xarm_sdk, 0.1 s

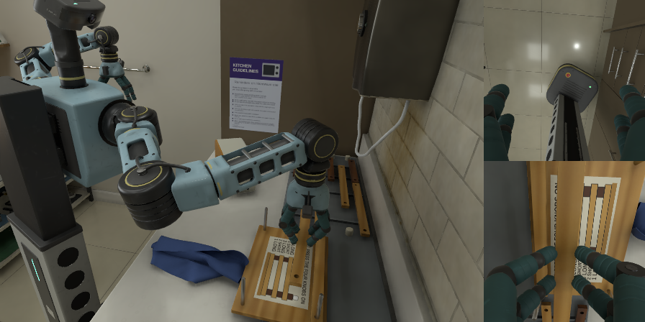R 165 -646 117, 1 -2 -100, -43 90 -2, 16, tips 19 -15 130, 19 18 131, -19 15 131, -19 -17 131. L 322 259 222, -1 0 -100, 48 -88 0, 112, tips 19 66 131, 19 -66 131, -19 -66 131, -19 66 131. Base. Camera -357 -864 563, 72 53 -45, 61 -80 2
right.set_servo_cartesian([164.9, -645.5, 117.1, -179.0, 0.1, -154.3])
right.set_gripper_position(124)
right.move_thumb(18.7, -14.6, 130.0)
right.move_index(18.6, 17.9, 130.6)
right.move_middle(-18.6, 15.4, 130.9)
right.move_ring(-18.6, -16.9, 130.9)
left.set_servo_cartesian([322.0, 259.4, 222.1, -179.8, 0.2, 28.6])
left.set_gripper_position(850)
left.move_thumb(18.5, 66.1, 131.0)
left.move_index(18.6, -66.1, 131.1)
left.move_middle(-18.6, -66.1, 131.1)
left.move_ring(-18.6, 66.1, 131.0)
base.move(0.0, 0.0, 0.0)

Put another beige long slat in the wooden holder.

right.set_servo_cartesian([130.3, -582.0, 117.6, -179.7, 0.1, -154.0])
right.set_gripper_position(13)
right.move_thumb(18.7, -1.7, 125.1)
right.move_index(18.6, -1.9, 121.7)
right.move_middle(-18.6, -6.6, 120.9)
right.move_ring(-18.6, 6.0, 120.9)
left.set_servo_cartesian([321.9, 259.9, 221.8, -179.9, 0.2, 28.6])
base.move(0.0, -0.1, 0.0)
